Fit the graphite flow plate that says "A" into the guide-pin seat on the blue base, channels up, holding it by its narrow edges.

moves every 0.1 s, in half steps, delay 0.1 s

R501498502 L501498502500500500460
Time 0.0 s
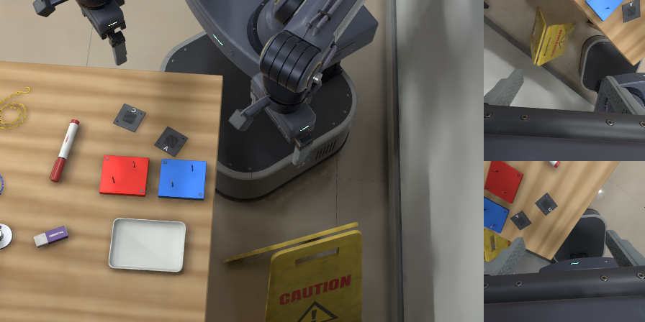C567 R452811449500600500445500584110e467752526 L529801398500600500445500584110e571745464

L492504509500498500500
L478512516500494500500
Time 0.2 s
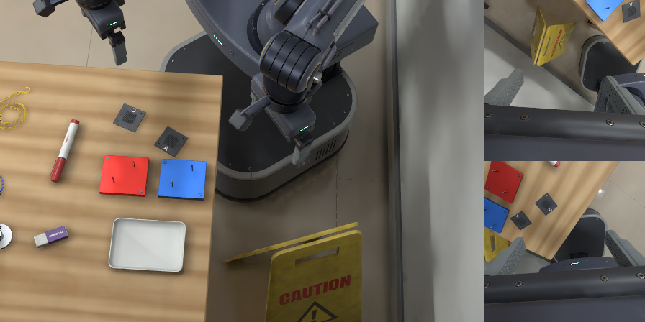C567 R452811449500600500445500584110e467752526 L528801398500600500445500583110e571745463

L460522525500490500500
L441532533500488500500
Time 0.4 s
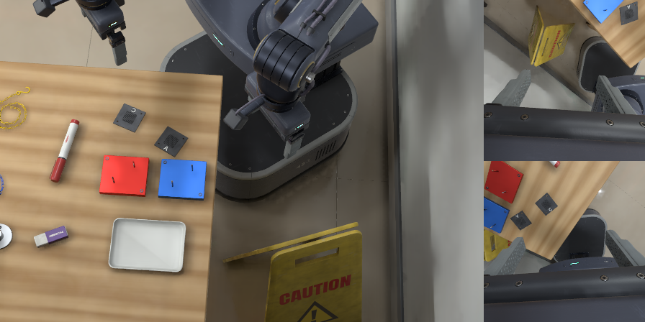C567 R452811449500600500445500584110e467752526 L525803399500600500443500582083e571745463

L429542541500486500500
L424548545498486501500
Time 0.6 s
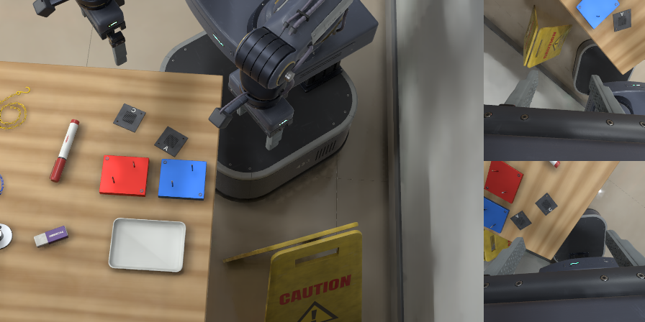C567 R452811449500600500445500584110e467752526 L518807403500600500439500579070e570745462

L419556549498486501500
L422558546501486502500
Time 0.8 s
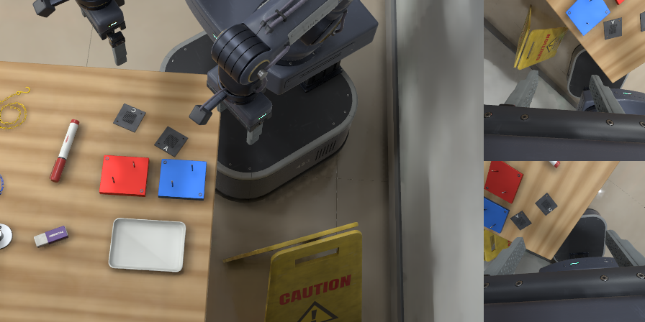C567 R452811449500600500445500584110e467752526 L510813407501600500435501576070e569745459

L422566546501484502500
L427568542501486502500
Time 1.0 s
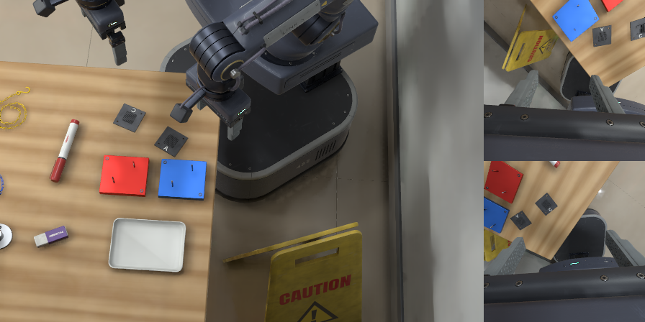C567 R452811449500600500445500584110e468752526 L502819412500600500431500572070e566745455

L429576541500486500500
L437580539500486500500
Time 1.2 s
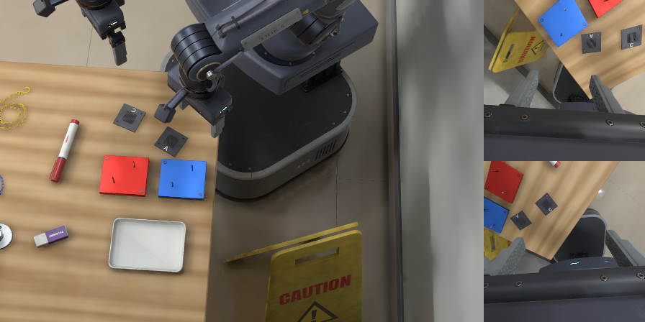C567 R452811449500600500445500584110e468752526 L494827416500600500427500568070e562746451

L444586535499486503500
L453592530499484503500
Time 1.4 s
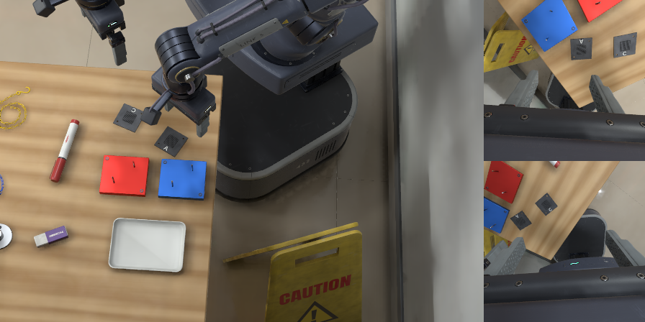C567 R452811449500600500445500584110e468752526 L487836420501600500423501564070e557747445

L465588522501484502500
L477582514501486502500
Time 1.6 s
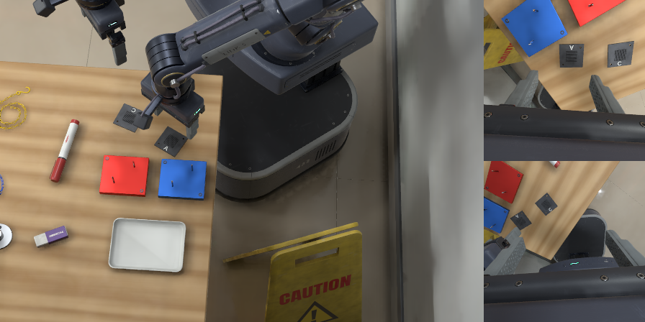C567 R452811449500600500445500584110e468752526 L482846423501600500420500560070e550748440

L488566508500488500500
L497544503498490501500
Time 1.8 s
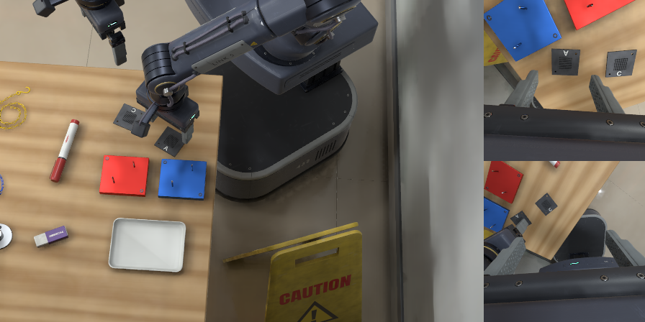C567 R452811449500600500445500584110e468752526 L480855424500600500417500556070e544750436

L501524502
L501508502
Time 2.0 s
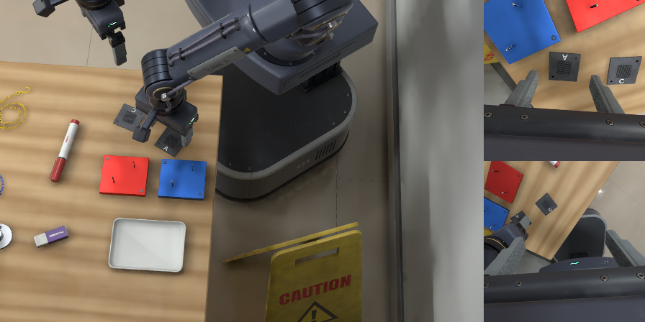C567 R452811449500600500445500584110e468752526 L480859424500600500415500553070e541752434

hold
hold
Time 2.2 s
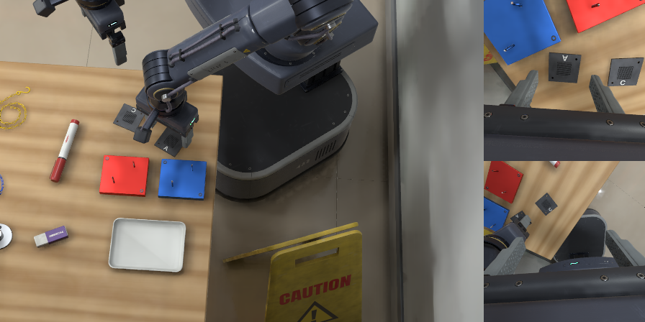C567 R452811449500600500445500584110e468752526 L480860424500600500415500553070e540752434

hold
hold
L501496502
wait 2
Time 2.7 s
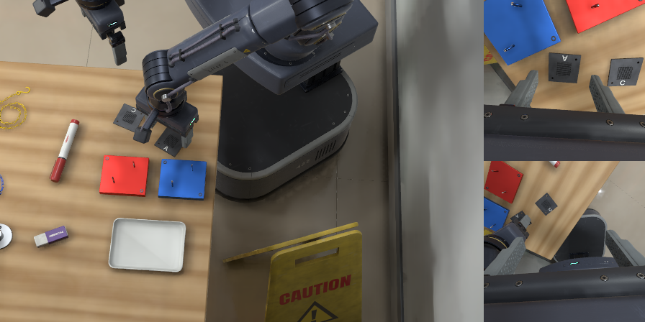C567 R452811449500600500445500584110e468752526 L480859424500600500415500553070e540752434

L501500504
L503508503500498500500
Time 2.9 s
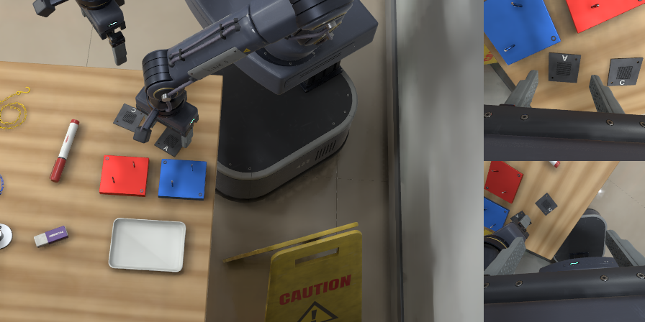C567 R452811449500600500445500584110e468752526 L480859424500600500415500553070e541752434

L503520503
L503530501
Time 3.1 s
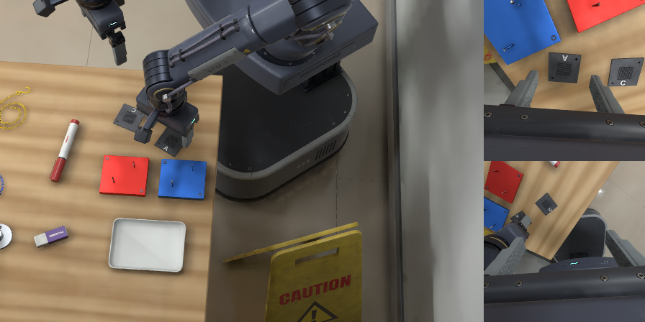C567 R452811449500600500445500584110e468752526 L480861424500600500415500552070e540752434

L503536501
L501530502
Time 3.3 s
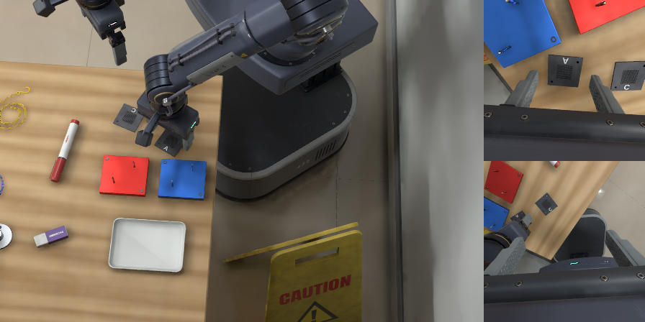C567 R452811449500600500445500584110e468752526 L480864424500600500415500552070e539753432

L501522502
L501512502500500500500
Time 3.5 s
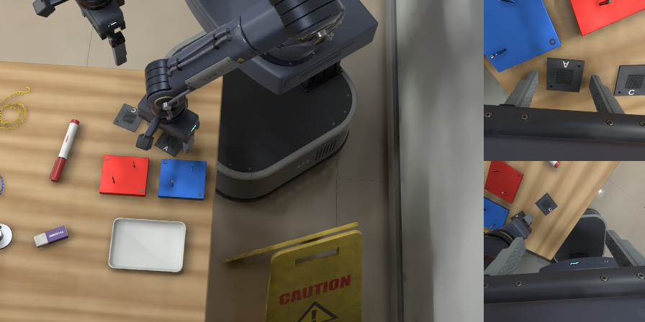C567 R452811449500600500445500584110e468752526 L480868424500600500415500552070e536754431

L501506502
hold
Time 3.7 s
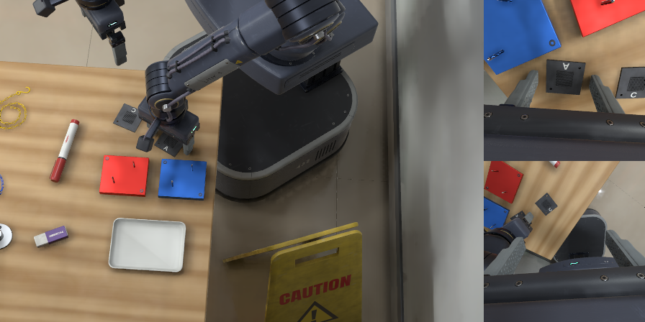C567 R452811449500600500445500584110e468752526 L480869424500600500415500552070e535755430

hold
L501498502500500500496
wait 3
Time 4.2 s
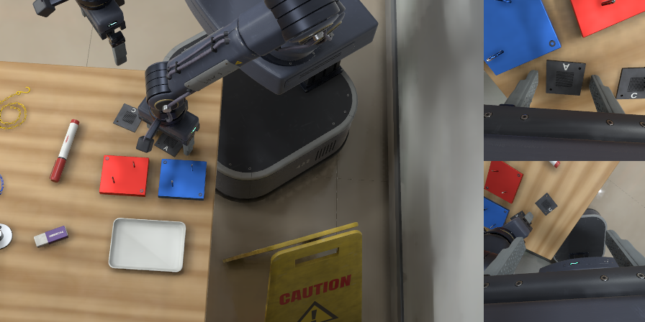C567 R452811449500600500445500584110e468752526 L480869424500600500415500552070e535755430

hold
L501498502500500500496
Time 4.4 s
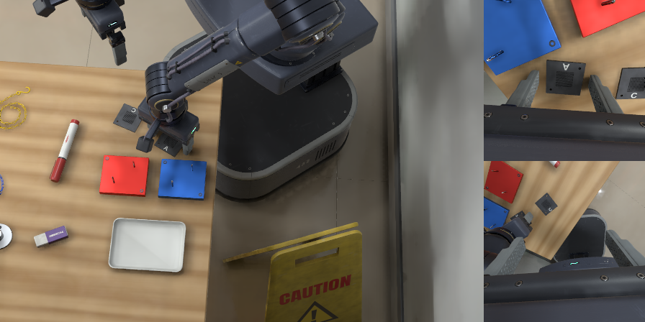C567 R452811449500600500445500584110e468752526 L480869424500600500415500552066e535755430

hold
L501500502500500500496
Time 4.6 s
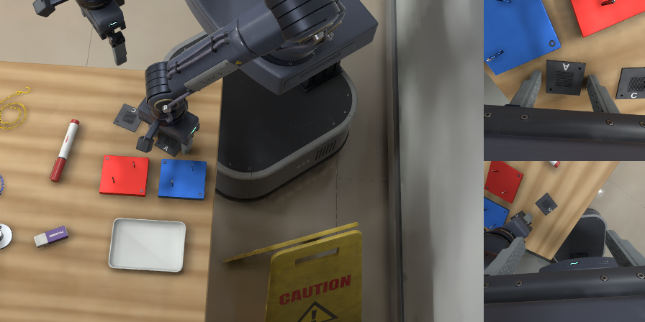C567 R452811449500600500445500584110e468752526 L480869424500600500415500552062e535755430

hold
L501498502500500500496
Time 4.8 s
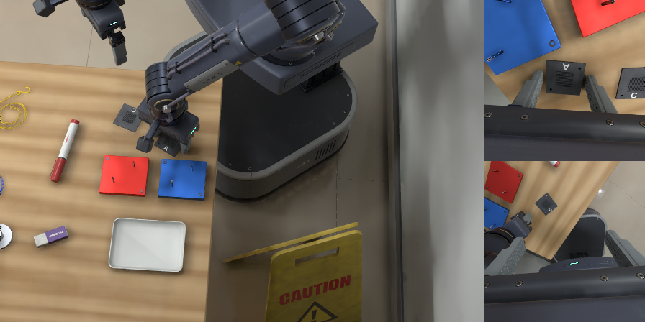C567 R452811449500600500445500584110e468752526 L480869424500600500415500552058e535755430

hold
L501498502498500501496
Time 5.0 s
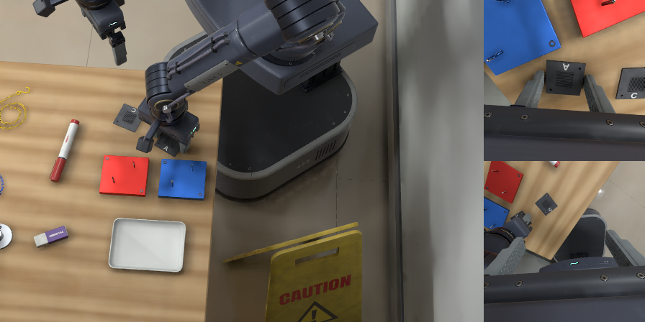C567 R452811449500600500445500584110e468752526 L480869424500600500415500552054e535755430

hold
L501498502500500500496
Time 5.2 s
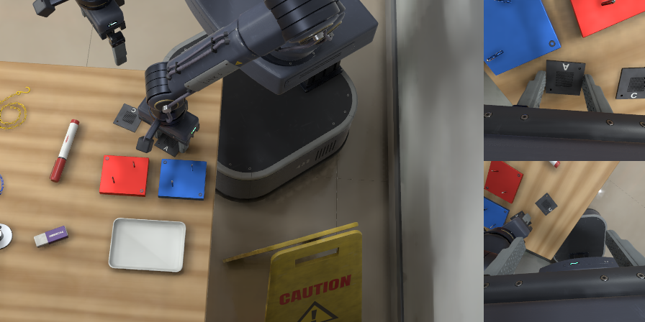C567 R452811449500600500445500584110e468752526 L480869424500600500415500552050e535755430

hold
L501498502500500500496
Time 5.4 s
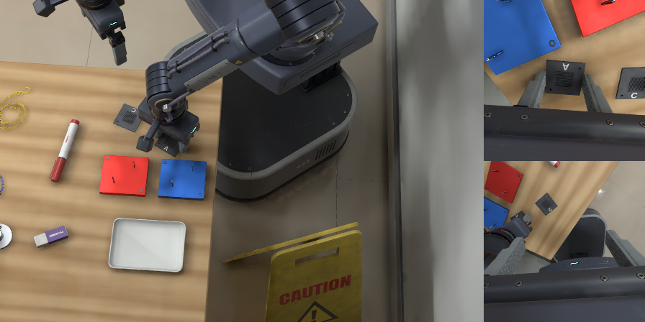C567 R452811449500600500445500584110e468752526 L480869424500600500415500552049e535755430

hold
hold
L501484502
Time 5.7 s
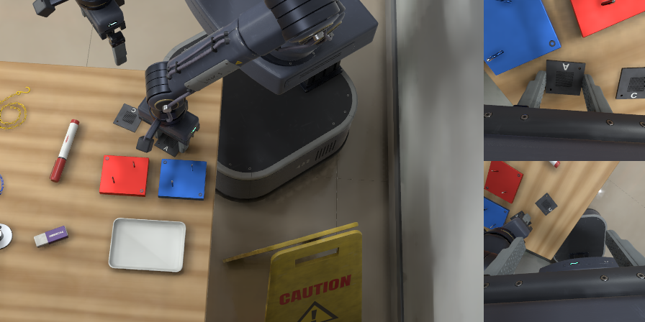C567 R452811449500600500445500584110e468752526 L480869424500600500415500552049e535755430

L501468502
L501448497500492500500
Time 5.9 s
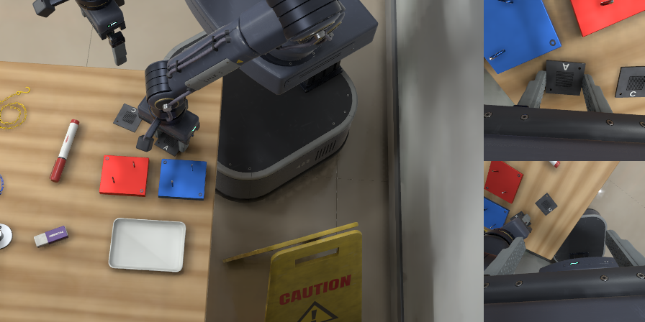C567 R452811449500600500445500584110e468752526 L480867424500600500415500552049e536754431

L505436490500484500500
L510432472500476500500
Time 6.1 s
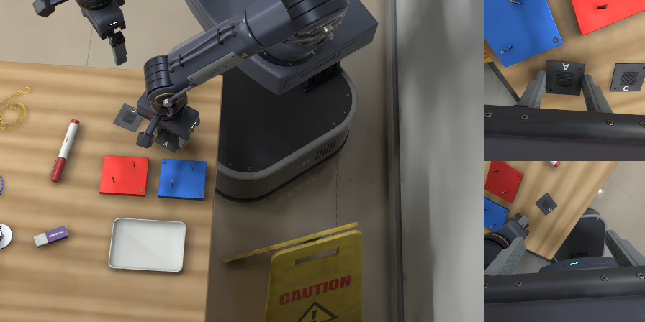C567 R452811449500600500445500584110e468752526 L481861423500600500413500549049e539753433

L515438453500470500500
L521456434500466500500
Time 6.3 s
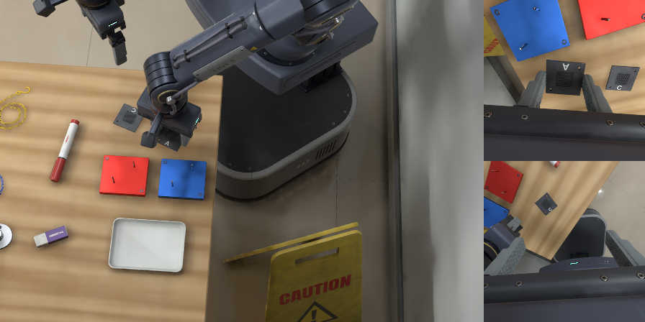C567 R452811449500600500445500584110e468752526 L482854419500600500408500540049e543751435

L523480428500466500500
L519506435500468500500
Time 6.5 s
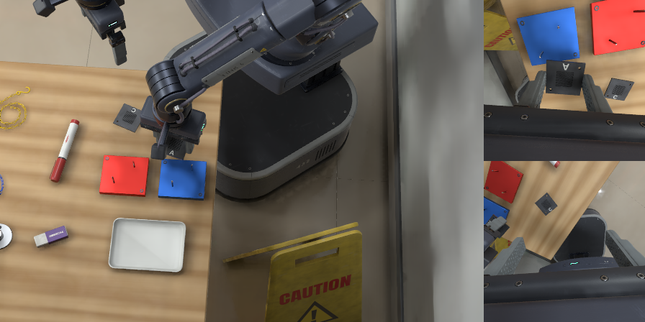C567 R452811449500600500445500584110e468752526 L484850412500600500404500528049e546750437

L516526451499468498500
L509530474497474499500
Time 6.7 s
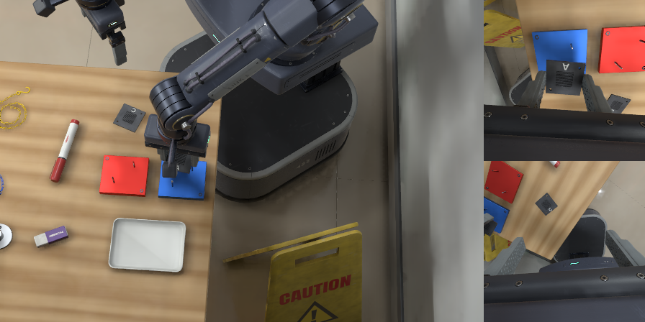C567 R452811449500600500445500584110e468752526 L486852405500600501401500517048e546751435

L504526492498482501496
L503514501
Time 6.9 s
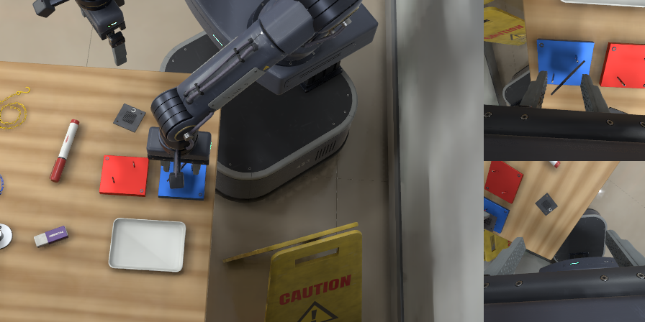C567 R452811449500600500445500584110e468752526 L487855403500600500400500508045e544752433

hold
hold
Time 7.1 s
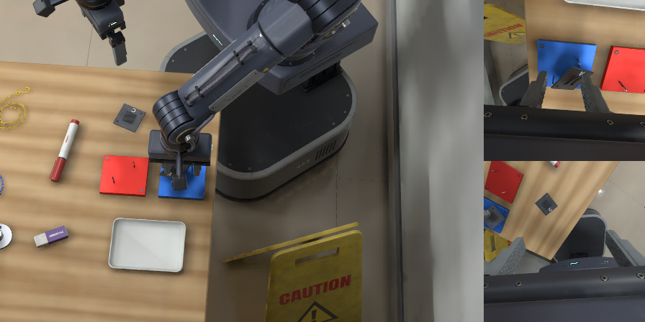C567 R452811449500600500445500584110e468752526 L487857403500600500400500505045e543752433

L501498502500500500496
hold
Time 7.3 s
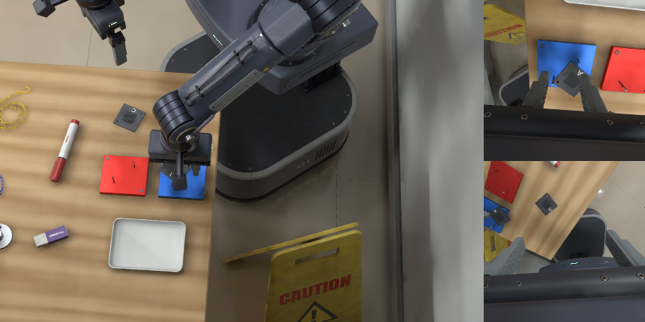C567 R452811449500600500445500584110e468752526 L487856403500600500400500506038e543752433

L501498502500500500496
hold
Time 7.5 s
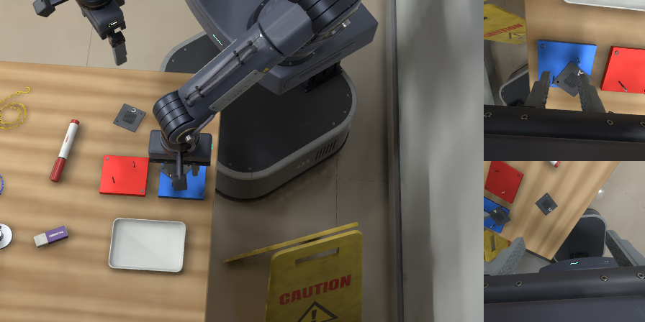C567 R452811449500600500445500584110e468752526 L487857403500600500400500505034e543752433

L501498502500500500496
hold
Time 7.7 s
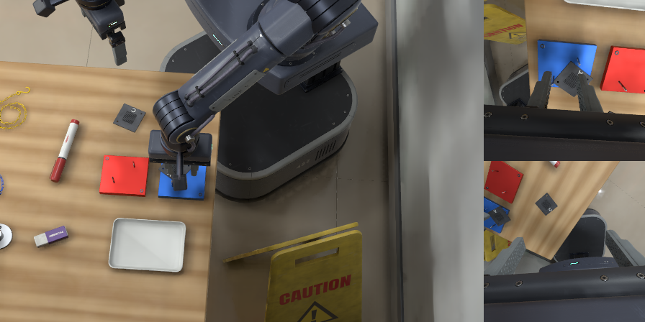C567 R452811449500600500445500584110e468752526 L487856403500600500400500506030e543752433

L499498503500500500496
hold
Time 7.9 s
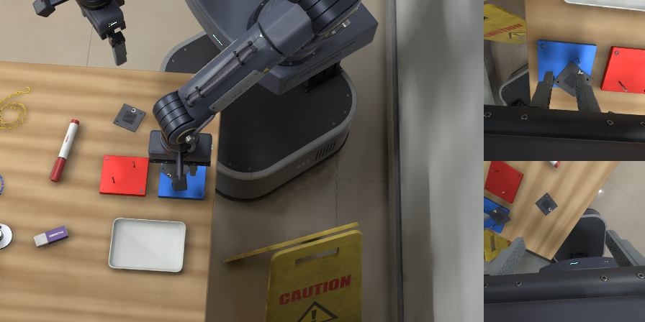C567 R452811449500600500445500584110e468752526 L487856403500600500400500505026e543752433

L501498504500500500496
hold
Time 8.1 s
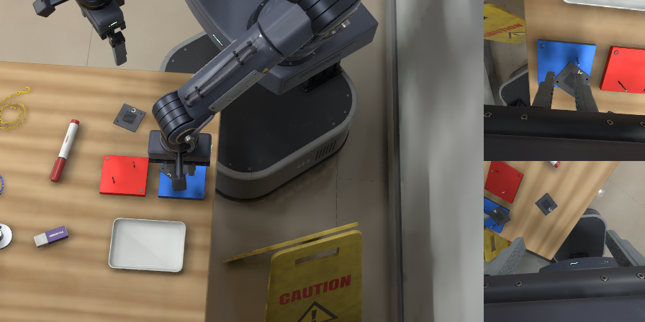C567 R452811449500600500445500584110e468752526 L487856403500600501400500505022e543752433

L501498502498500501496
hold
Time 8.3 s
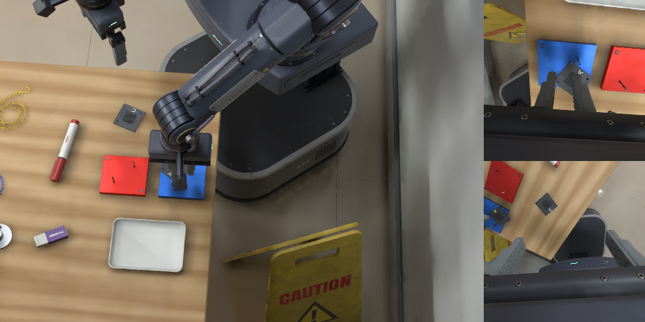C567 R452811449500600500445500584110e468752526 L487856403500600501400500505018e543752433

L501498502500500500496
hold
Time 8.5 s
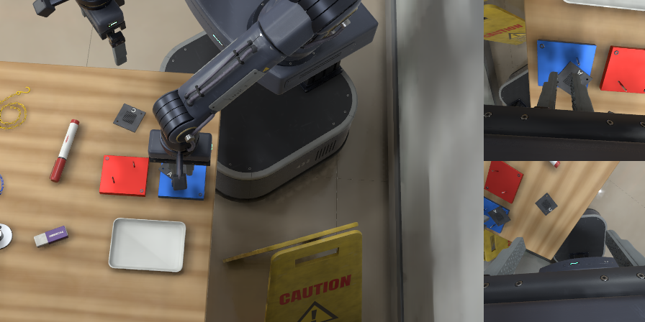C567 R452811449500600500445500584110e468752526 L487856403500600500400500506014e543752433

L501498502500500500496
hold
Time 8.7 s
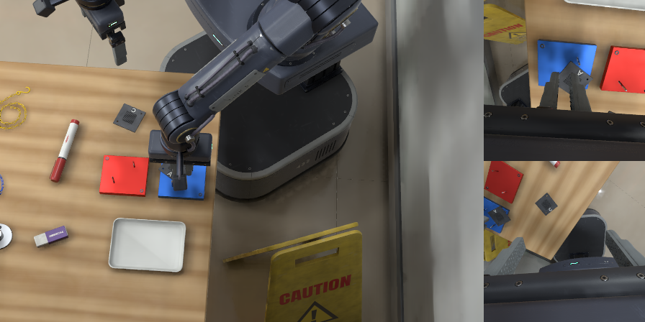C567 R452811449500600500445500584110e468752526 L487856403500600500400500505009e543752433

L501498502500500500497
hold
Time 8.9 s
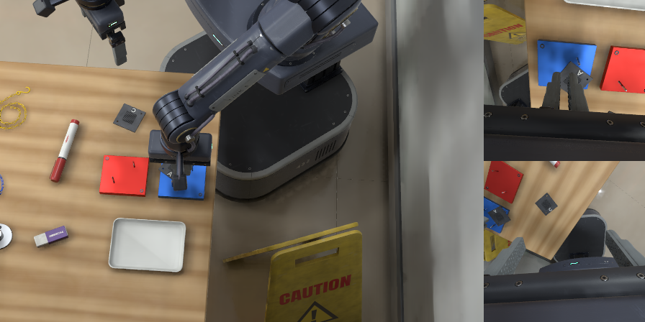C567 R452811449500600500445500584110e468752526 L487856403500600500400500505003e543752433

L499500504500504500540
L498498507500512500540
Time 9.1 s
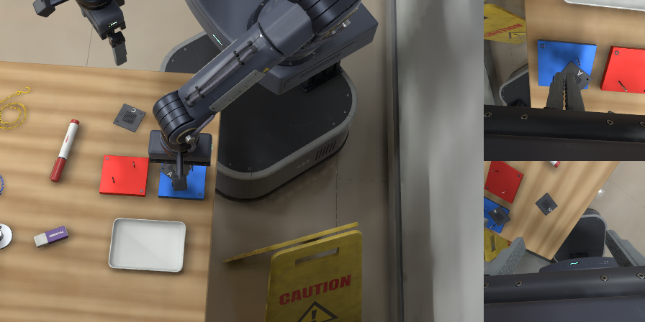C567 R452811449500600500445500584110e468752526 L487856403500600501400500506003e543752433

L496498508500522500540
L493498511499530503540
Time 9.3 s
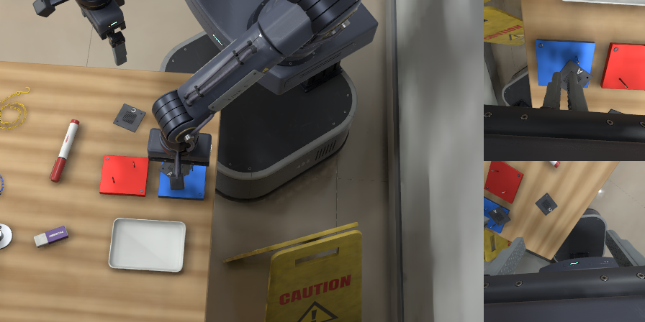C567 R452811449500600500445500584110e468752526 L487856403500600501401500511016e543752433

L492500513499536503540
L490498516501540502527
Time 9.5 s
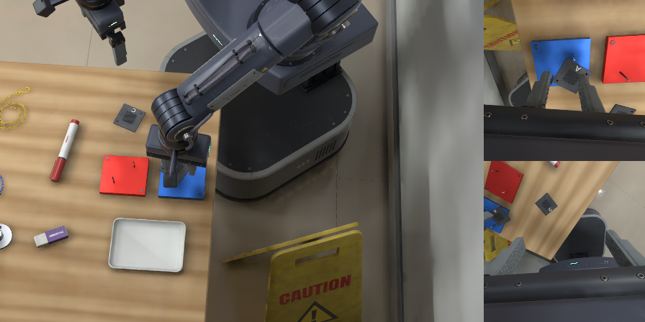C567 R452811449500600500445500584110e468752526 L486857404499600500403499523044e543752433

L489498518500540500500
L490498516500538500500
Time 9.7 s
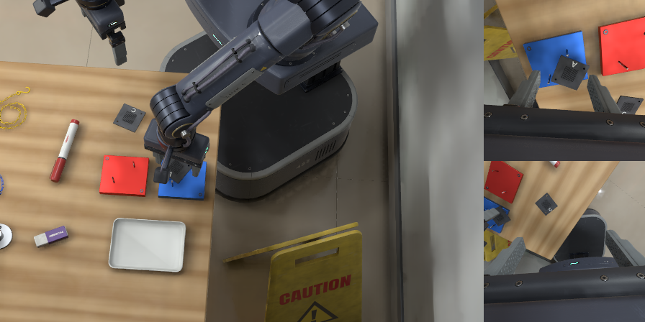C567 R452811449500600500445500584110e468752526 L485857406499600501407499537064e543752432

L494498513501536502500
L497498509501528502500
